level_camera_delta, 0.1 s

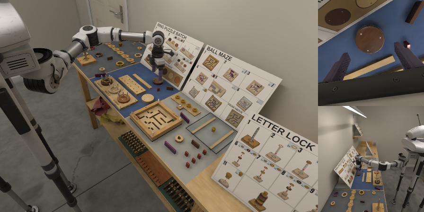R 13 633 1020, 0 100 0, 39 0 -92, 92. Base. Camera 696, 3 66 75, 100 -4 0

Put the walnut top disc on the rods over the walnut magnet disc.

R505517503500500500494 B500500500
